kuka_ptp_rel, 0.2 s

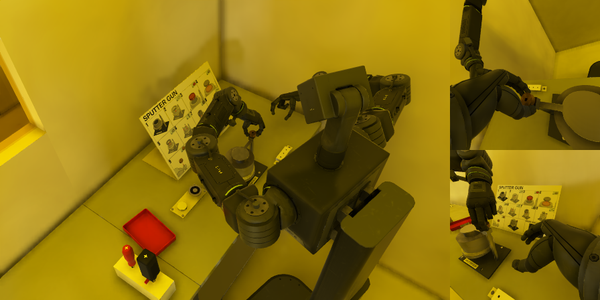R joints 54 79 -78 89 153 -45 -40, 470 -330 181, -17 67 -72, 93 35 10, 42, tips 13 12 104, 20 67 105, 5 67 105, -8 34 56, -18 33 50. L joints 77 -8 -88 52 113 -70 -71, 467 -177 182, -1 -1 -100, 55 84 -1, 24, tips 13 -20 105, 20 -57 105, 6 -58 105, -9 -36 47, -18 -35 43. Torso joints 845. Base. Camera -236 588 1249, 50 -44 -75, -66 -75 0

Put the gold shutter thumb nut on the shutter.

R: PTP_REL {A1 0.02, A2 0.03, A3 -0.01, A4 0.16, A5 -0.09, A6 0.12, A7 0.09}
R: GRIP(42.2)
L: PTP_REL {A1 2.27, A2 6.45, A3 -4.73, A4 14.35, A5 -9.35, A6 14.60, A7 29.09}
L: GRIP(35.6)
L: SET_thumb({thumb_x 0.3, thumb_y 7.9, thumb_z -0.4})
L: SET_index({index_x 0.1, index_y -7.2, index_z 0.0})
L: SET_middle({middle_x 0.1, middle_y -6.3, middle_z 0.0})
L: SET_ring({ring_x 0.2, ring_y 1.7, ring_z 2.3})
L: SET_little({little_x -0.3, little_y 0.5, little_z 1.5})
